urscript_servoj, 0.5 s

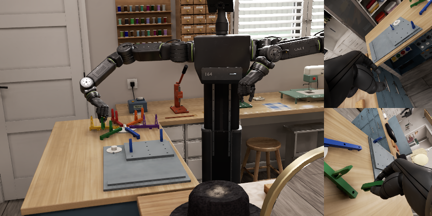R joints 87 110 -118 78 149 -67 -131, 255 -580 98, 28 1 -96, 36 93 11, 1, tips 13 30 104, 13 50 105, 6 38 53, -9 35 47, -18 35 43. L joints 106 57 -106 128 89 -46 10, 422 97 246, 0 0 -100, -47 88 0, 12, tips 13 -22 105, 12 -57 106, 6 -37 62, -9 -33 56, -18 -33 50. Torso joints 872. Base. Camera 1788 1 557, -95 -17 -24, -17 98 -4
servoj([1.5129, 1.9228, -2.0559, 1.3653, 2.5982, -1.1763, -2.2886]) # right
rq_move(252) # right
set_thumb([0.013, 0.030, 0.104]) # right
set_index([0.013, 0.050, 0.105]) # right
set_middle([0.006, 0.038, 0.053]) # right
set_ring([-0.009, 0.035, 0.047]) # right
set_little([-0.018, 0.035, 0.043]) # right
servoj([1.8516, 0.9867, -1.8499, 2.2257, 1.5576, -0.8044, 0.1753]) # left
rq_move(217) # left
set_thumb([0.013, -0.022, 0.105]) # left
set_index([0.012, -0.057, 0.106]) # left
set_middle([0.006, -0.037, 0.062]) # left
set_ring([-0.009, -0.033, 0.056]) # left
set_little([-0.018, -0.033, 0.050]) # left
set_torso([0.872])
set_base([0.000, 0.000, 0.0000])

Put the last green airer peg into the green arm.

servoj([1.5306, 1.8929, -2.1188, 1.3098, 2.6368, -1.1811, -2.3359]) # right
rq_move(255) # right
set_thumb([0.014, 0.042, 0.100]) # right
set_index([0.015, 0.040, 0.102]) # right
set_ring([-0.009, 0.034, 0.048]) # right
set_little([-0.018, 0.035, 0.042]) # right
rq_move(218) # left
set_little([-0.017, -0.033, 0.050]) # left
set_base([0.000, 0.000, -0.0005])
